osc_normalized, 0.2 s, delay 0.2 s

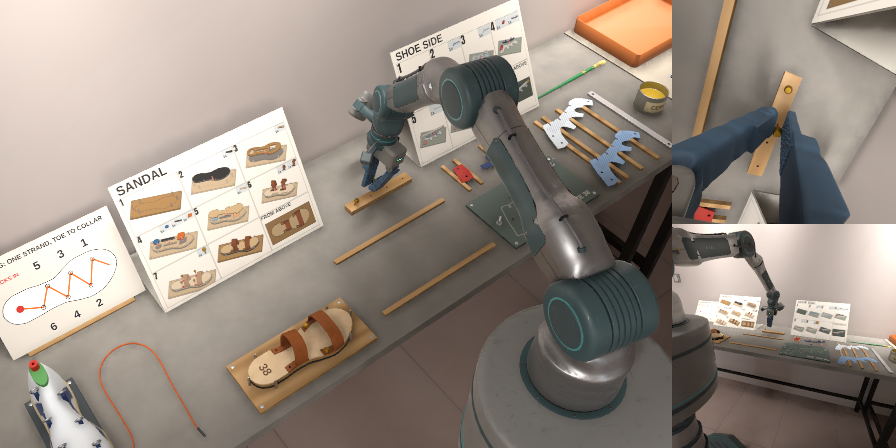R 726 103 65, 6 16 -98, 91 40 12, 10. Base. Camera -464 573 1354, 63 -20 -75, -31 -95 0

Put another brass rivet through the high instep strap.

[-0.206, 0.135, 0.137, -0.015, 0.013, -0.016, 0.86, 0.000, 0.000, 0.000]
